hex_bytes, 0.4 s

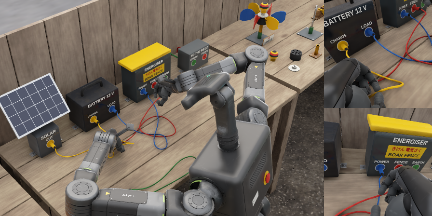R -23 1142 1471, -42 91 -6, -28 -6 96, 10, tips 18 29 107, 17 66 108, 6 43 74, -10 40 66, -21 39 59. L -158 1214 1266, 36 90 23, 40 7 -91, 0, tips 18 -37 108, 19 -53 109, 6 -43 74, -10 -41 66, -21 -39 59. Base. Camera 1236, 0 63 78, 100 0 0

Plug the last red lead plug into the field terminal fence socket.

800800800800800800E3E8008008008008008008008008008008008008008008008C778C3F48937EB6BAFF781778D7C38218707B38028007C28018007C380C7F37C4800800800
